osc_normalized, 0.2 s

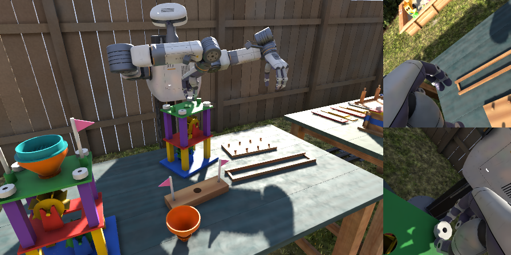R 386 -43 274, 0 0 -100, -95 -33 0, 13, tips 15 27 125, 15 67 125, 6 43 74, -10 40 65, -22 39 59. L 479 321 302, 0 0 -100, -100 0 0, 60, tips 15 -9 124, 24 -84 125, 6 -84 125, -10 -40 66, -22 -40 59. Base. Camera 1243 -389 529, -85 34 -40, 39 92 -4

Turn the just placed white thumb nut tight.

[0.005, 0.004, 0.003, -0.002, -0.003, -0.687, 1.00, 0.004, 0.045, -0.010, 0.007, -0.043, -0.011, 0.000, 0.000, -0.006, 0.000, 0.000, -0.006, 0.001, 0.006, -0.008, 0.000, 0.000, 0.000, 0.000, 0.000, 0.000, -0.25, 0.000, 0.000, 0.000, 0.000, 0.000, 0.000, 0.000, 0.000, 0.000, 0.000, 0.000, 0.000, 0.000, 0.000, 0.000, 0.000, 0.000, 0.000]
